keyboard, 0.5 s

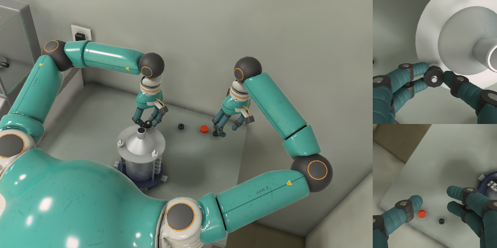R 224 736 657, 0 100 0, -90 0 -44, 31, tips 0 -25 145, 12 23 146, -12 24 147. L -31 798 708, -1 100 -4, -80 -3 -60, 16, tips 0 18 145, 12 -16 146, -12 -15 146. Base. Camera 999, 9 74 67, 99 -12 0

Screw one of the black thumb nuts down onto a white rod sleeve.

R> x1 L> a1 w1 e33 l1 x15
